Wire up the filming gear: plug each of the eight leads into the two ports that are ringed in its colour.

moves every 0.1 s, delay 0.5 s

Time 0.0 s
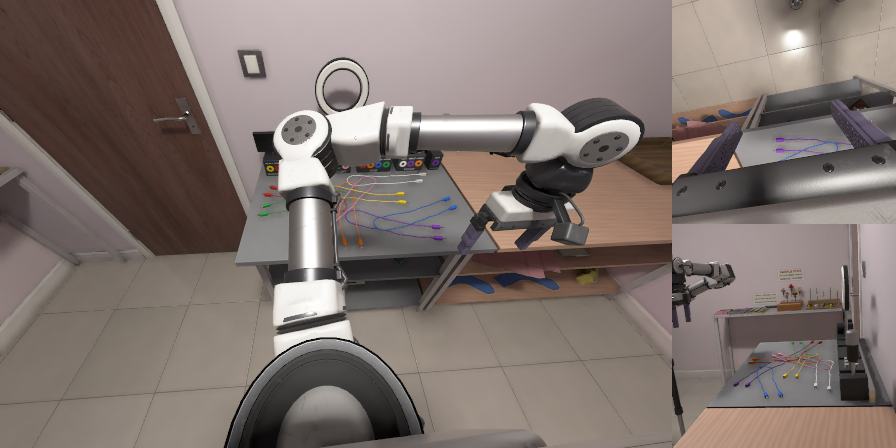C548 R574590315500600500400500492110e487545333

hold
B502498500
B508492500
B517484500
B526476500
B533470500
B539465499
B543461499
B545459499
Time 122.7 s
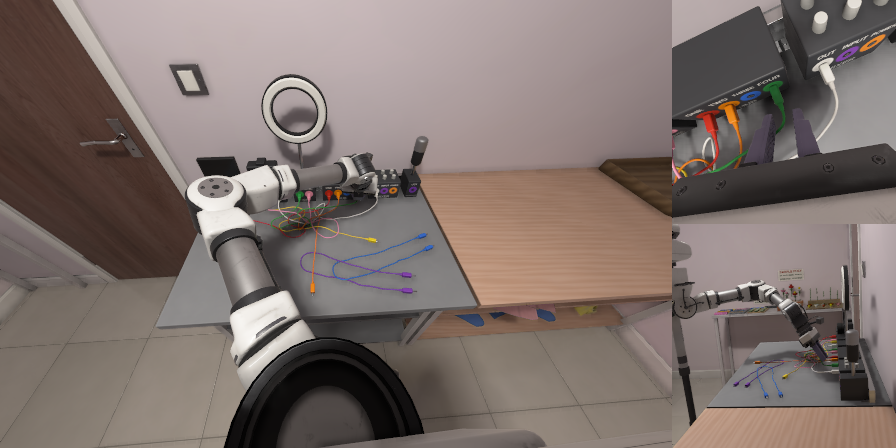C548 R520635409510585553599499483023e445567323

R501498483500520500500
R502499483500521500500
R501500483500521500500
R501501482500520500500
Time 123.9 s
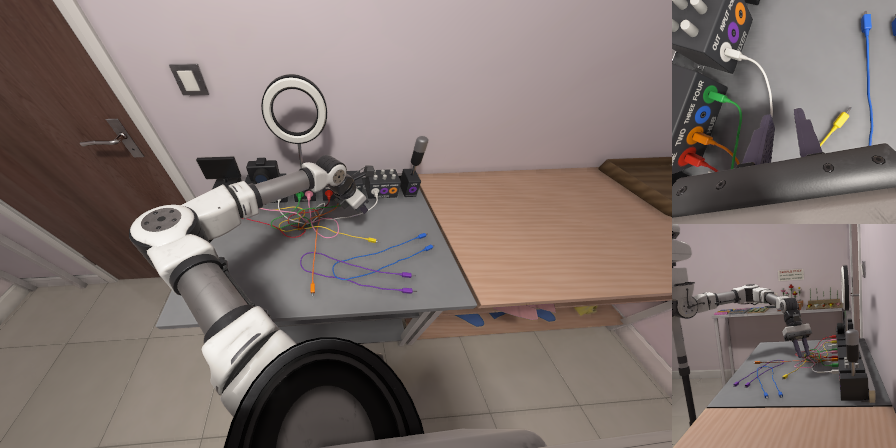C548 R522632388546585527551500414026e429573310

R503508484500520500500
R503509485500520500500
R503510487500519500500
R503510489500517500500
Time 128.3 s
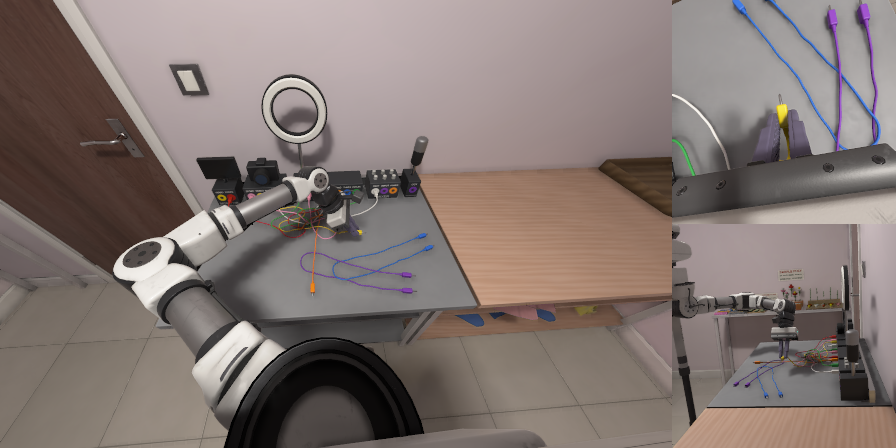C548 R513634365553585498496500400012e420582299

R444496512500480500500
R444497513500480500500
R444498514500480501500
R445499514500479501500
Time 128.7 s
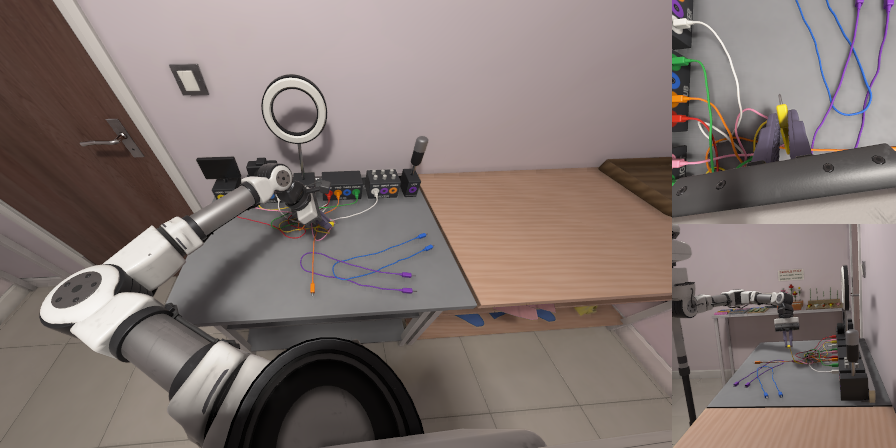C548 R490628368552585513525500403012e412578284

R445500515500479500500
R444502516500479500500
R445503516500480500500
R445504517500480501500
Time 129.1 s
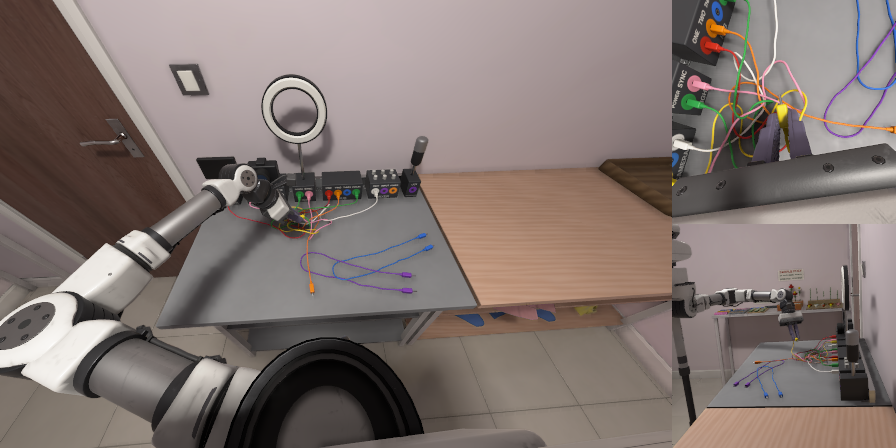C548 R467626374546584527552499414012e408576273

R446505518500480501500
R446506518500480501500
R447508519500479501500
R447510520500479501500
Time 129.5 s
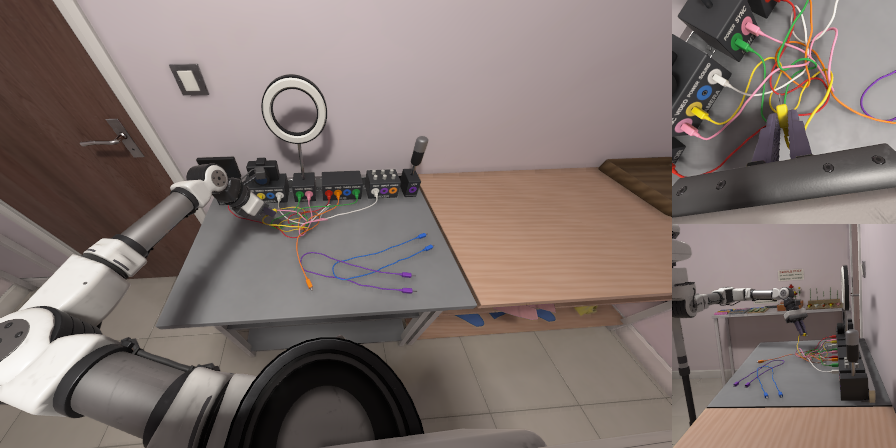C548 R442626381535585540577499436012e407575268

R448512522501479500500
R451515523501480500500
R457516523500482501500
R465516522500484501500
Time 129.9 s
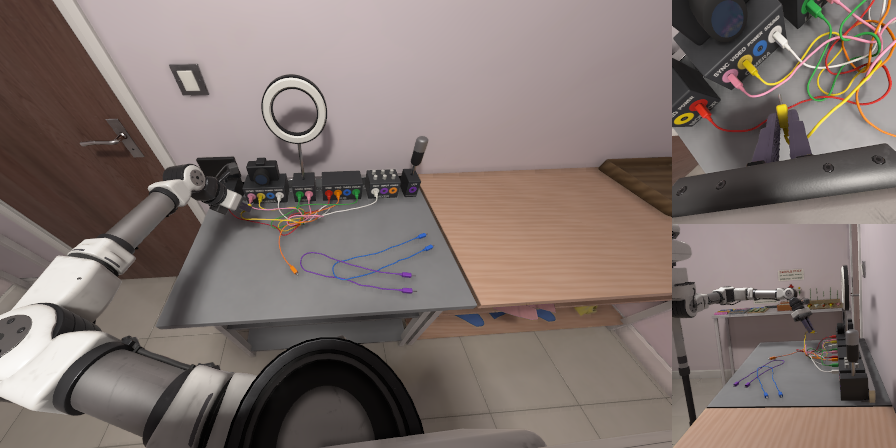C548 R423628388524585547590499457012e407574269

R475515519500487501500
R484514516500491501500
R492511511500495501500
R496509507
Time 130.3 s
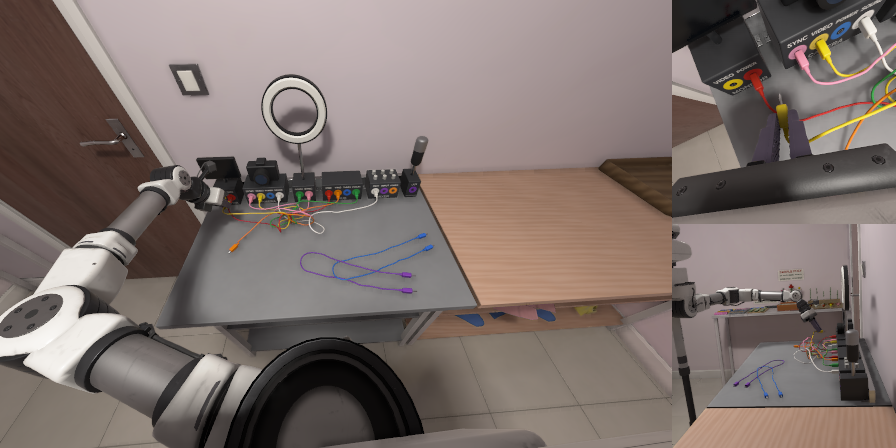C548 R402633397509585553599498485012e409576277

R498505504
R500502502
hold
R500500501
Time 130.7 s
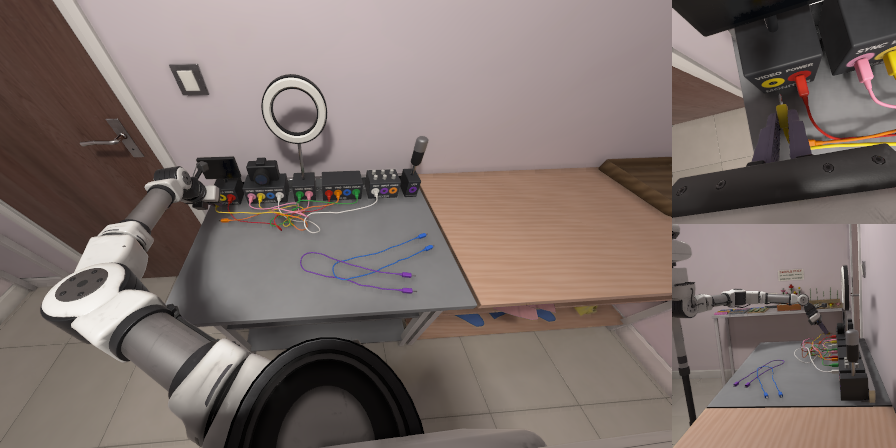C548 R391639406499585553600499503012e413579287

hold
hold
R500500502
R500501503501500500500
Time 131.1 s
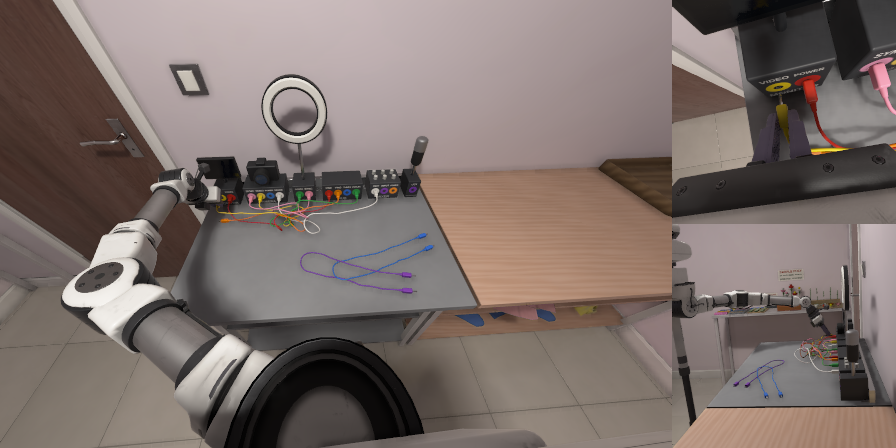C548 R390641408498585553600500505012e414580289

R500501505
R500501507
R500500510
R499501511
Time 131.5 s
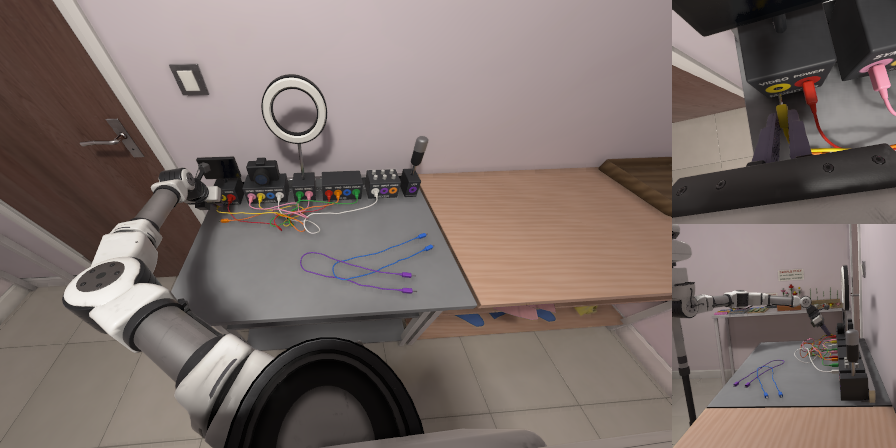C548 R390641408498585553600500505012e414580290

R499501513
R499501514
R499501513
hold
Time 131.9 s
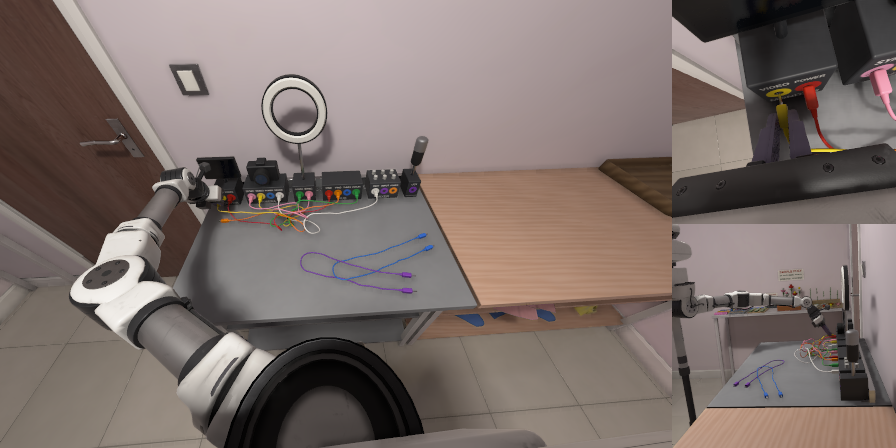C548 R390642410498584554600499505012e415581292

hold
R500501503
R500500499
hold
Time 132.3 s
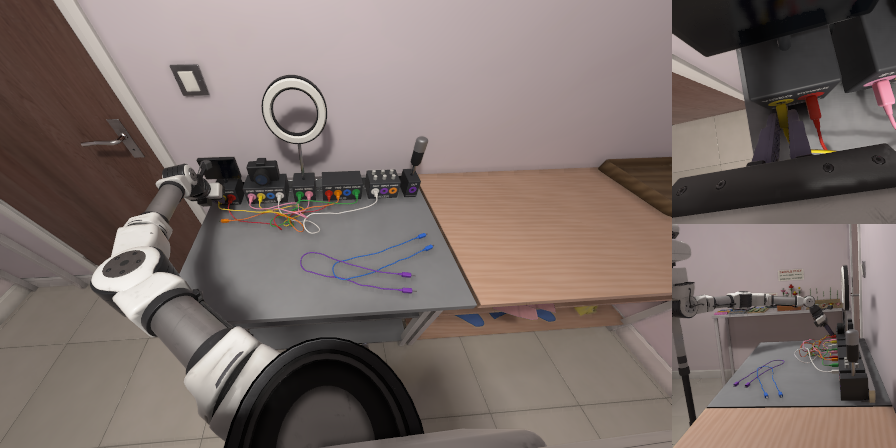C547 R390642414498585553600499505012e418582297

R501500499
hold
hold
R500500499500501500511
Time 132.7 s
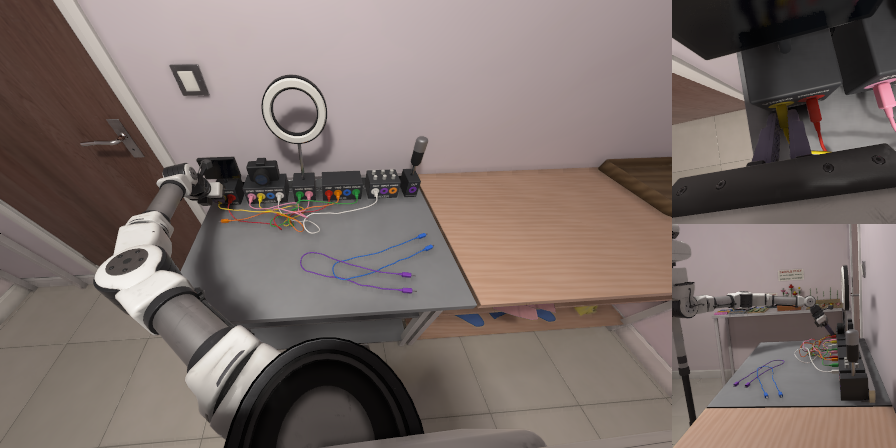C548 R390642413498585553600499505012e418582297

hold
hold
hold
hold
hold
